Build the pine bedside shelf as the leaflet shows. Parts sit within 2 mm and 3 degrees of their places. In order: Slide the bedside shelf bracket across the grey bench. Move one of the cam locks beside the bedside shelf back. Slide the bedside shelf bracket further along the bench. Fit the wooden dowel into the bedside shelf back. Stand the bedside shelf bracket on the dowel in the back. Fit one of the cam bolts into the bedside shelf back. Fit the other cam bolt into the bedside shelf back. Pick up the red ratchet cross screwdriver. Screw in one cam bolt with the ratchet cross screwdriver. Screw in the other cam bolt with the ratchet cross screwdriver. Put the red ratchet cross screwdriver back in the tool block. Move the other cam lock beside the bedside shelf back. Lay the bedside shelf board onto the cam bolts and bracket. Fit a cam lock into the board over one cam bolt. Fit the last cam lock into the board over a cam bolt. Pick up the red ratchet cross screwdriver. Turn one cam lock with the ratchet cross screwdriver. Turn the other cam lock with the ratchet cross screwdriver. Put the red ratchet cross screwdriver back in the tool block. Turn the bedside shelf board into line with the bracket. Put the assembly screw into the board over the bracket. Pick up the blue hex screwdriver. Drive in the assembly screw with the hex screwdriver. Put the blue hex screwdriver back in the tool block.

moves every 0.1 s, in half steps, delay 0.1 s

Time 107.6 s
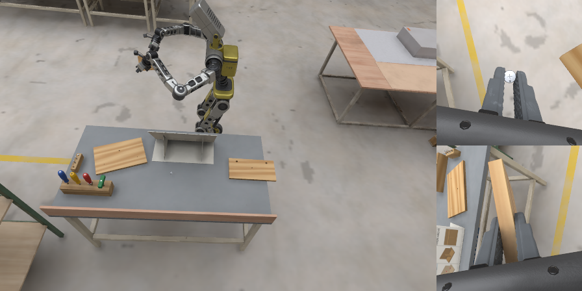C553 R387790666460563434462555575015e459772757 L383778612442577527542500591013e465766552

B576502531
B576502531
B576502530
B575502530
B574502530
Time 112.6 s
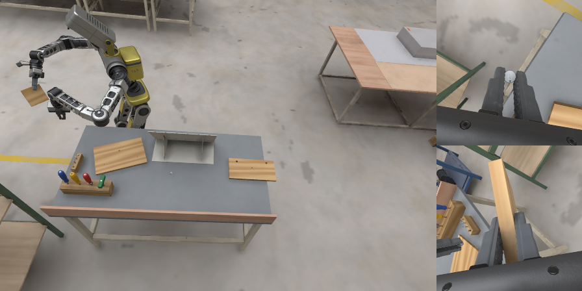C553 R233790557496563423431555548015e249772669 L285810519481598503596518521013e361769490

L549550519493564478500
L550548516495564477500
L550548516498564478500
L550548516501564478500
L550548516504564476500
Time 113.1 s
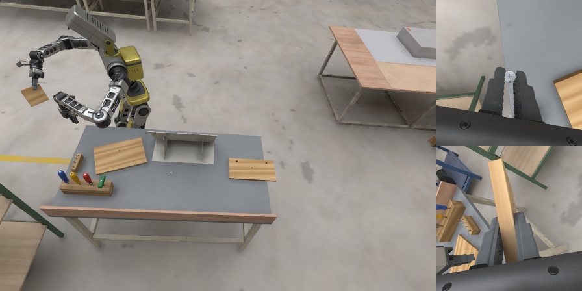C553 R233790557496563423431555548015e249772669 L298824524504600503592497462013e361773491

L551548518507564477500e493510504
L550548516510564478500
L550548516511564476500
L550548516513562475500
L550546516516560476500
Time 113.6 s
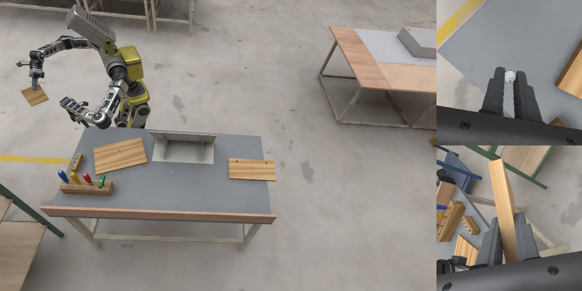C553 R233790557496563423431555548015e249772669 L312837528527596502552487416013e360777492

L550546516519560477500
L544542515519554477500
L539536513518546479500
L531528509516536483500
L523520507510526489500
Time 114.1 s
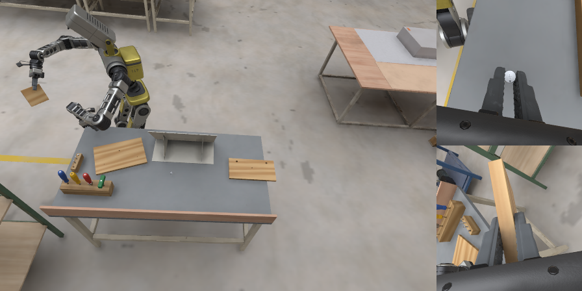C553 R232790557496563423431555548015e249772669 L324848532547588499504497400013e357782494

L510510505506514494500
hold
hold
hold
L500514500
L502528499
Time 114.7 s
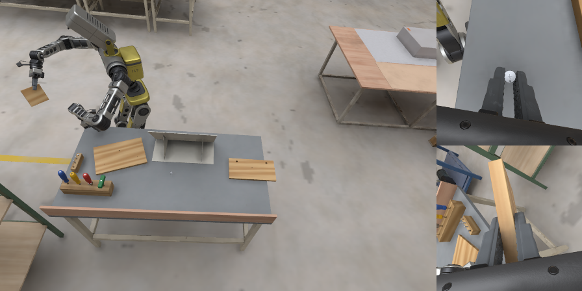C553 R233790557496563423431555548015e249772669 L326850533550586498495501400013e356784495

L502530499498500501500
L500524500
L498518501
L500512500
hold
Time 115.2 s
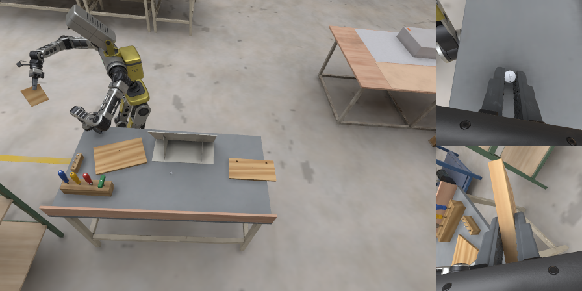C553 R233790557496563423431555548015e249772669 L326856533550587497495500400013e356787496

L500502500500500500513
hold
hold
hold
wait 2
L490482499
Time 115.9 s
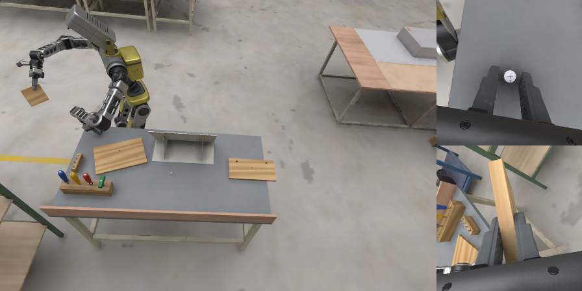C553 R233790557496563423431555548015e249772669 L326857533550587497495500400026e355787496

L481464500500498500500
L478464499496490500500
L485474498491482501500
L491482494487472501500
L494486490480460503500
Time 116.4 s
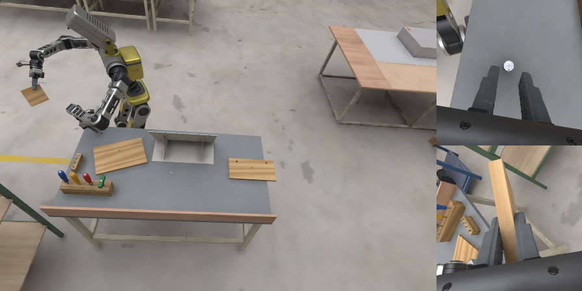C553 R232790557496563423431555548015e249772669 L322851533550587498502497400026e354785496

L494486487475448501500
L493484485472442501500
L491484485471440502500
L491484485471440502500
L492484484471438502500
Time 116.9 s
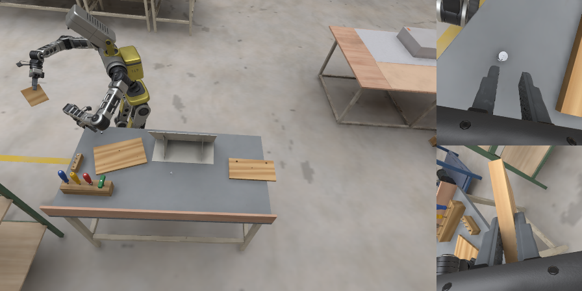C553 R233790557496563423431555548015e249772669 L320846529549587501547475415026e355783495

L494482483471438502500
L493480481473438502500e511482491
L493480481475438501500
L493480478477436500500
L494478475477436500500
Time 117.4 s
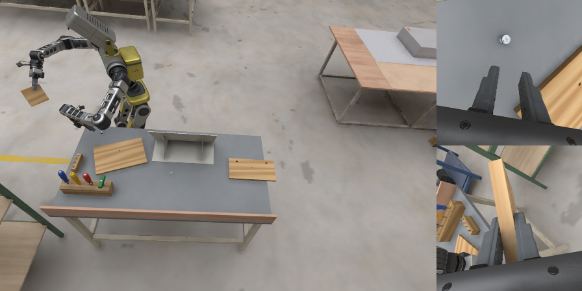C553 R233790557496563423431555548015e249773669 L318841525545589506584460463026e358779493

L493476474477436500500
L493476474479436501500
L495476473479434501500
L495478470479434501500
L496476467482436502500
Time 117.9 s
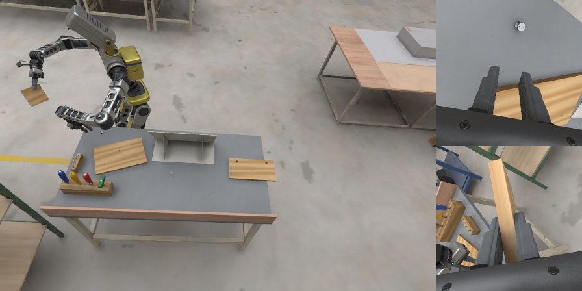C553 R232790557496563423431555548015e249772669 L317835517539591513587459526026e364776491

L495476465482436502500
L496476463482434502500
L495476461484434501500
L495476458485434502500
L496476455485434502500
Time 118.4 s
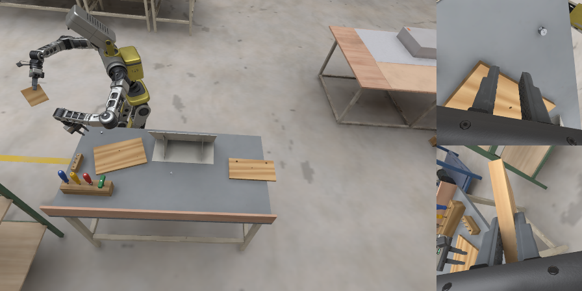C553 R233790557496563423431555548015e249772669 L315829508528594519554468578026e372772489

L496478455485434502500
L495478454485434502500
L495480451484434501500
L497482450484434501500e521480499
L497486453485438502500e519486500
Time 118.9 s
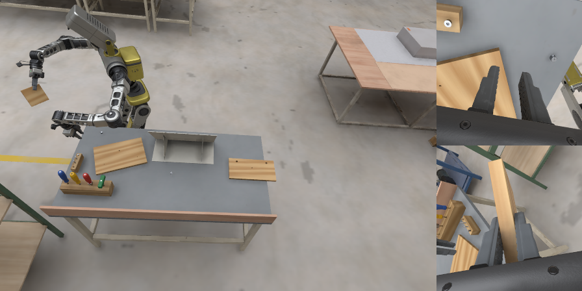C553 R233790557496563423431555548015e249772669 L314822495514597519498481598026e379769489

L497490457487442501500e514492500
L498494463491450501500
L498494471493460500500
L498496473493466500500
L498498473493466500500
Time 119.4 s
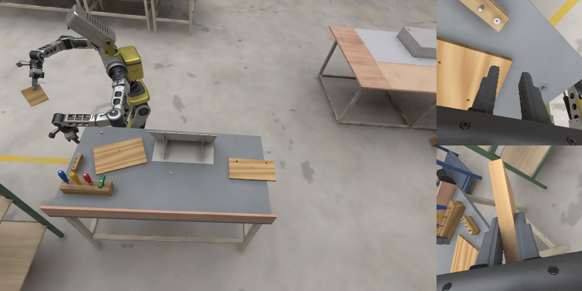C553 R233790557496563423431555548015e249772669 L314820484505599513450491586026e382766489

L499498468491458501500
L497500462490448499500
L497504457490440499500
L495506458490436499500
L495510458492432498500
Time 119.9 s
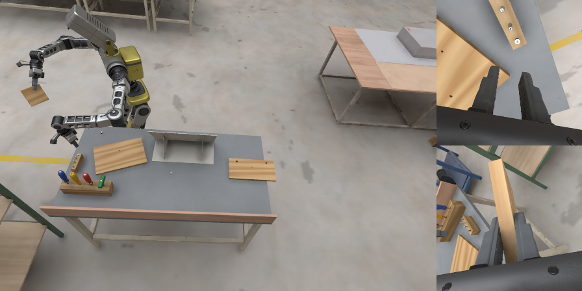C553 R233790557496563423431555548015e249772669 L313820475502600507418497557026e382766489

L495514458493432500500
L495516461493432500500
L494518464494432499500
L493522466497432499500
L494526468497434499500
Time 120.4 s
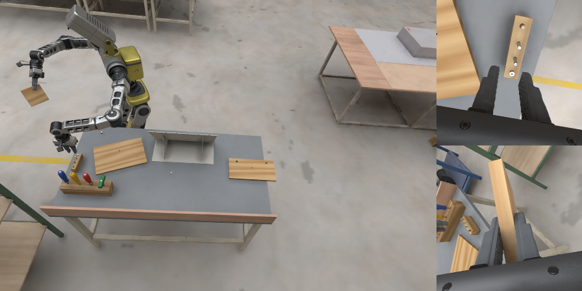C553 R233790557496563423431555548015e249772669 L312823464500600501400501497026e379768489

L493528469498434501500
L492530472498432501500
L491528475500438500500e477504500
L492524479500446500500
L494516483498458501500
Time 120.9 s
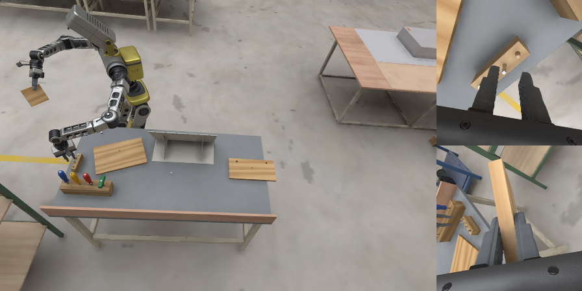C553 R233790557496563423431555548015e249772669 L310831456500600500420500440026e374770489

L497512488498472501500
L499506494500486500500
hold
L500500500
hold
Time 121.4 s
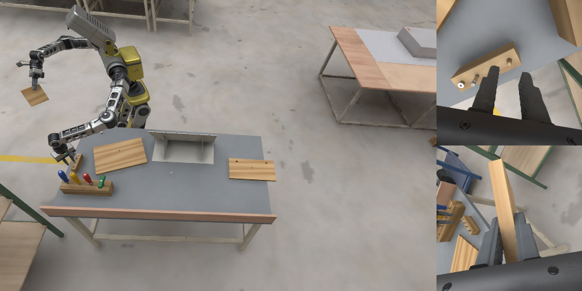C553 R232790557496563423431555548015e249772669 L309834453500600500436500423026e371771489

L500502500500500500497
L500516500
L498532501
L498540501
L500542500
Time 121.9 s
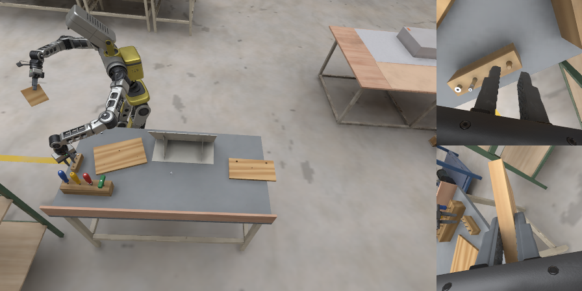C553 R233790557496563423431555548015e249772669 L309838453500600500436500423023e371772490

L500538500
L500534500
L500520500
hold
hold
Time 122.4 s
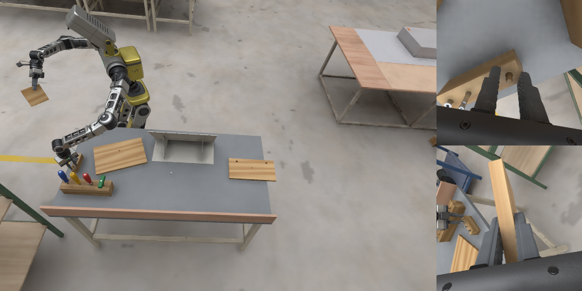C553 R233790557496563423431555548015e249772669 L309847453500600500436500423023e369776490

L500500500498500501477
hold
L500500500
hold
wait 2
R502490518 L500488500
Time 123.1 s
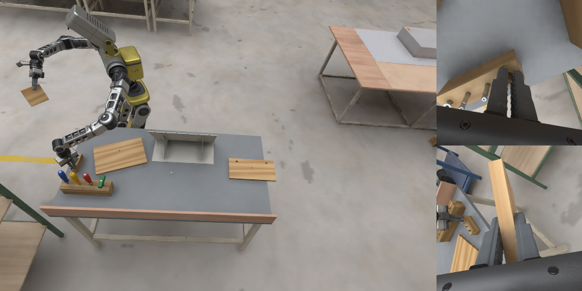C553 R233790557496563423431555548015e249772669 L309847453500600499436499423006e369776490

R501478535 L500478500
R500474542 L500472500
R502476537 L500472500
R501480535 L501462502
R501478535 L501448506498498501500
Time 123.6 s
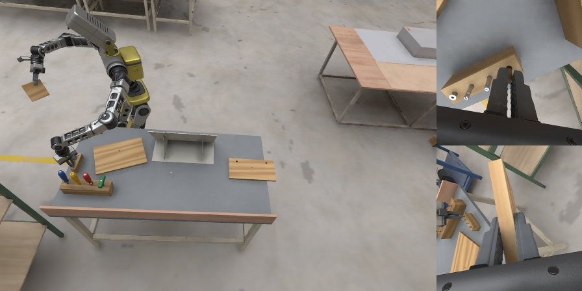C553 R233785565496563423431555548015e250771676 L309841453500600499436499423006e370774490

R502478537 L504426518491496501500
R502478537 L508408532486492500500
R501478535 L517400553484492501500
R499480533 L524398570487494501500
R501480532 L532404581493496500500
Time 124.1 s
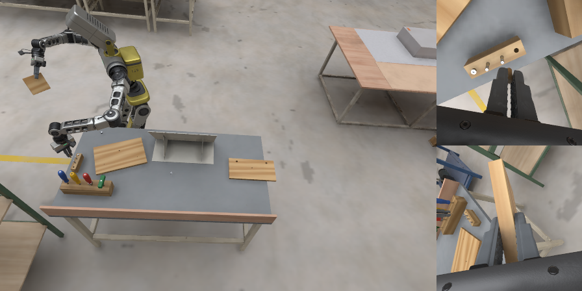C553 R233780575496563423431555548015e251768684 L311820461499599490440491421006e380767489

R501478535 L537412586
R501478535 L534424578504500500500
R501478535 L527438563507502500500
R501478535 L521454546508504497500
R502478537 L516464533508504497500
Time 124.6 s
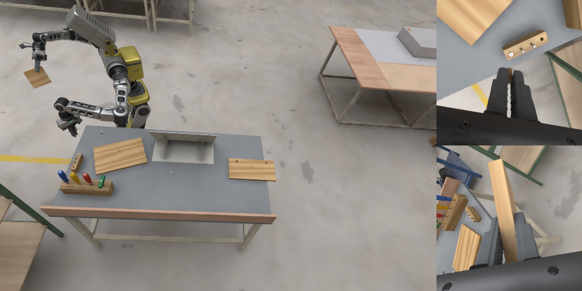C553 R233774584496563423431555548015e254766691 L319798481498599487441489420006e390761490

R500478538 L515458531511504498500
R499478536 L517452534513506499500
R500486523 L516450533513506499500
L514458527511504498500
L508474514506504499500
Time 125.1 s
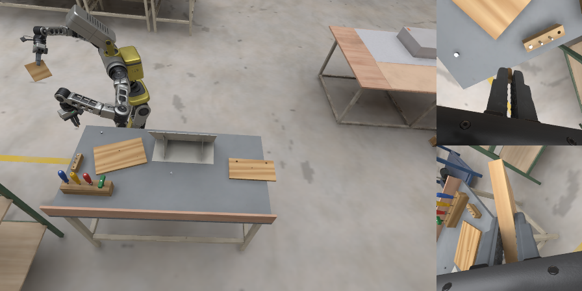C553 R233769593496563423431555548015e257765697 L323786490499600497437497422006e390759490

hold
L500500500
hold
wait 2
B500500502
B500500508
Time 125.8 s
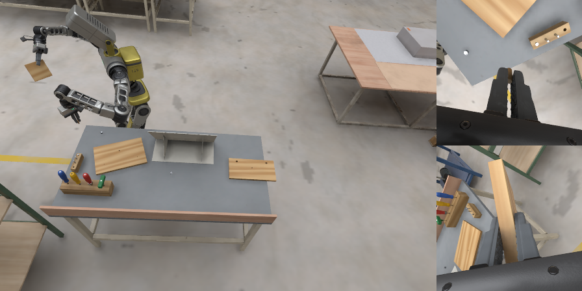C553 R233769593496563423431555548015e257765697 L325783492500600500436500423006e390759490

B500500518
B500500528
R501500497 L502500499 B500500537
B500500546
B500500553
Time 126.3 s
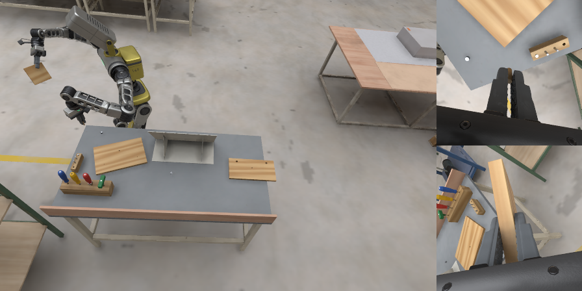C553 R235769583502563423428555543015e251765689 L335783489500600500442500419006e400759493

R502498499 L502500499500498500500 B500500560
B500500566
L503500501 B500500572
B500500576
B500500579
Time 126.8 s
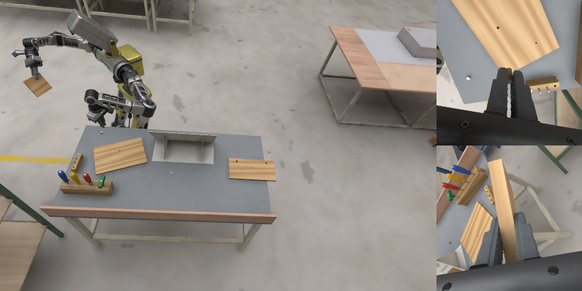C553 R247769555520563425420555525015e237765662 L365783487500600500463500407006e428759506

B500500580
R502500499 B500500581
B500500581
R500500500 B500500579
B500500576
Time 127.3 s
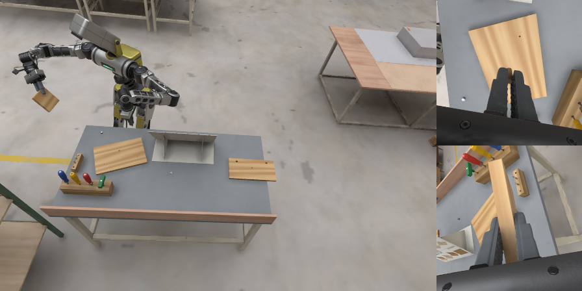C553 R271769524542563435416555500015e230765623 L404783495500600500493500400006e459759532

B500500572
B500500567
B500500561
B500500555
R498498501 B500500547
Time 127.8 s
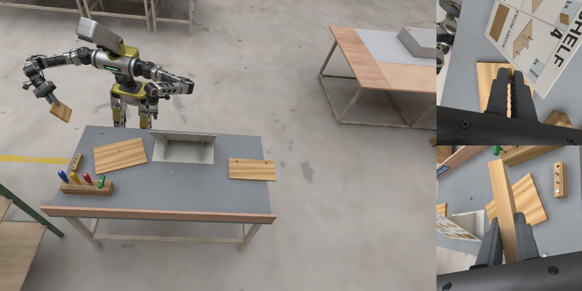C553 R298769504557563448419555478015e233765589 L435783511500600500519500402006e478759561

L499500498 B500500539
B500500530
R498500501 B500500520
L497500499 B500500510
R497500502 L497500499500502500500
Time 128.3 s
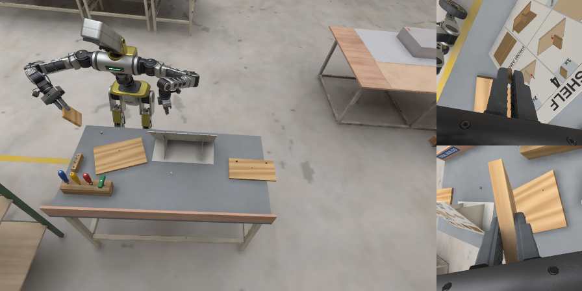C553 R314769497564563456423555467015e238765572 L449783522500600500532500405006e484759577

hold
hold
hold
L483514499499504503500
L463530497498508504500
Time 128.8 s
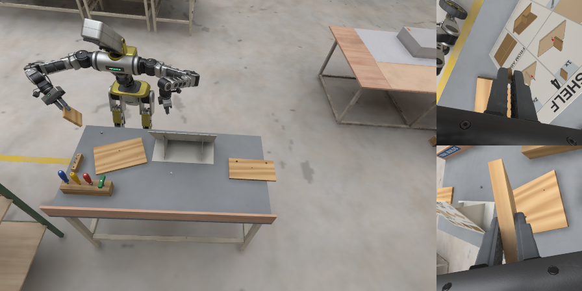C553 R314769497564563456423555466015e238765572 L449783523500600500532500405006e484759578

L440546495497512507500
L423560494496514509500
L409570490497516511500
L400574487497518511500
L395574483496520512500
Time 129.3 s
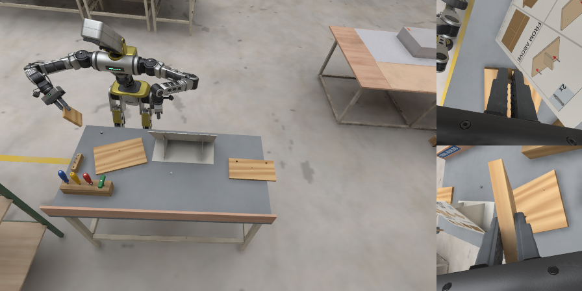C553 R314769497564563457423555467015e238765572 L432796521494600498521499402006e482762573

L395572478495520510500
L395568471496518509500
L393564465497518507500e440530426
L396562458498516504500e431530427
L400560454498512501500
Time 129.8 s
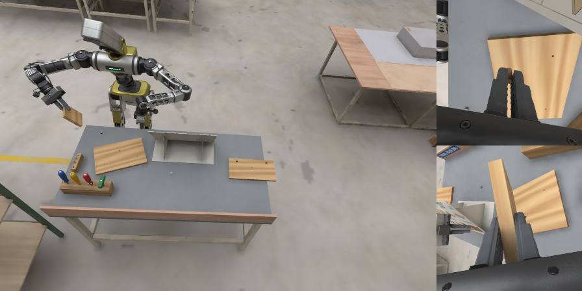C553 R314769497564563456423554467015e238765572 L403816514485599497503498400006e471771555

L409558453501508497500
L420552455501504494500
L440542464499500494500
L460534473499498494500
L470530479500498493500
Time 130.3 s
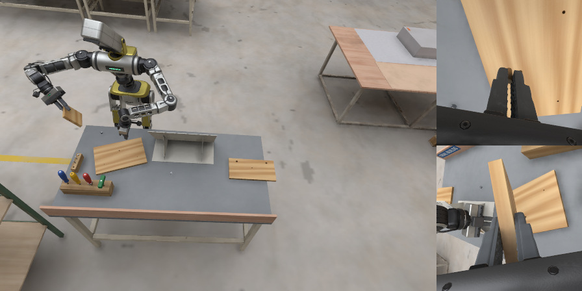C553 R314769497564563457423555467015e238765572 L380830503487599499497498400006e450779540

L470532481500498493500
L463544478501496490500
L457554477503492489500
L462548481501492490500
L471538487499494491500
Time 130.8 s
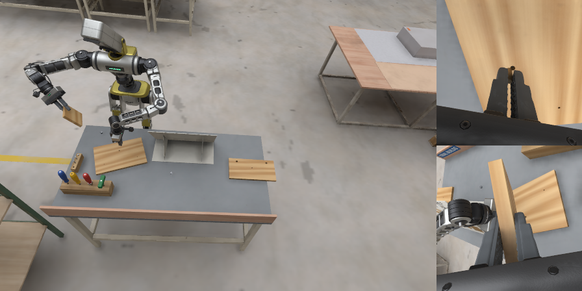C553 R314769497564563456423555467015e238765572 L371841497496600500500500400006e435783534

L484520493
hold
L502500499500500500500
hold
hold
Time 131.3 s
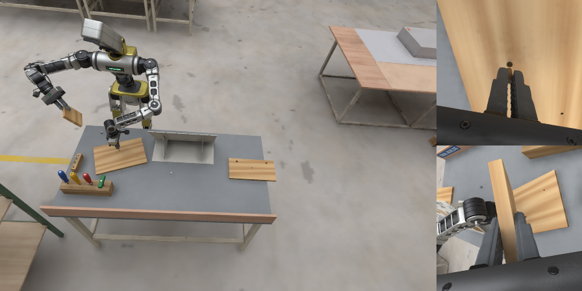C553 R314769497564563457423555466015e238765572 L367846495500600500503500400006e428784533

L500506500
L500514500
L500518500
L499514498
L500512500
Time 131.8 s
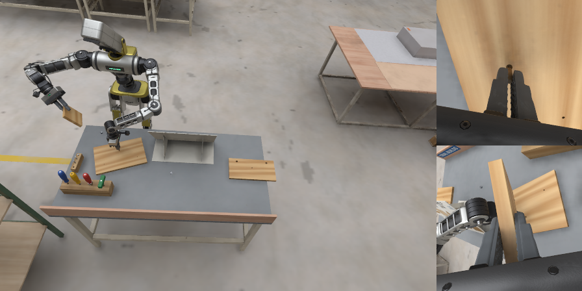C553 R314769497564563457423555467015e238765572 L367849495500600500503500400006e427785533

L500510500
L500506500
hold
hold
L500506500
L500514500
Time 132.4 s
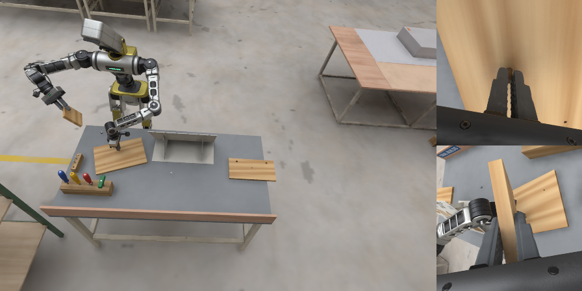C553 R314769497564563457423555466015e238765572 L367851495500600500503500400006e427786534

L500518500
L500520500
hold
L500516500
hold
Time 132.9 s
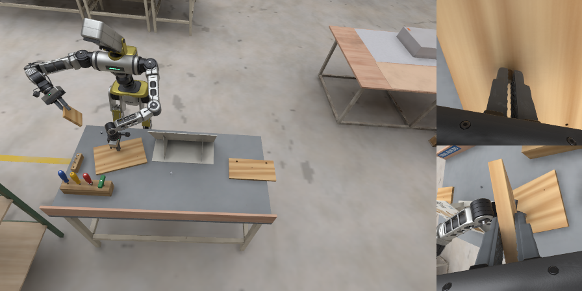C553 R315769498564563456423554466015e238765572 L367852495500600500503500400006e427787534

hold
L498506501
L498500501500500500512
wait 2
L500498500
hold
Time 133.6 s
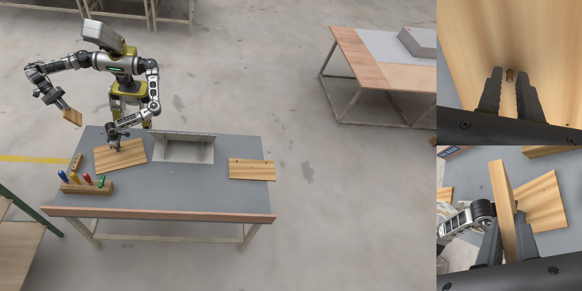C553 R314769497564563457423555467015e238765572 L367852495500600500503500400018e427787534

L500490500
L500484500
L500482500
L500484500
L500490500
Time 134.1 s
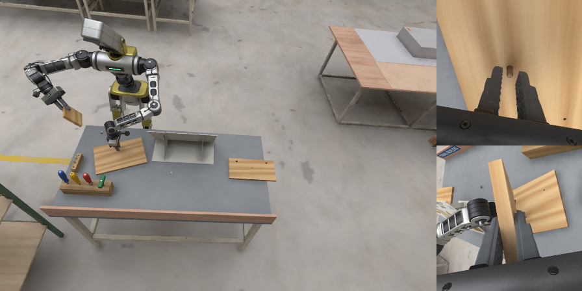C553 R314769497564563457423555466015e238765572 L367849495500600500503500400018e427786533

L500496500
hold
L500500500500500500482
hold
hold
hold
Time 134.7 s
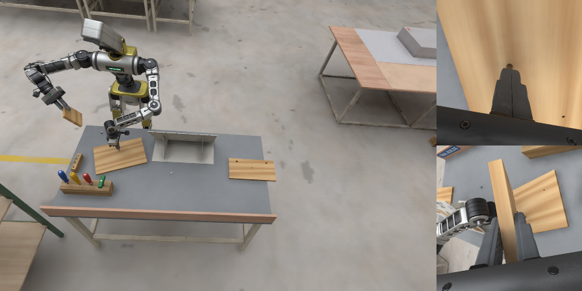C553 R314769497564563457423555466015e238765572 L367848495500600500503500400000e427785533

L500504500
L500512500
L500518500
L500520500
L500526500
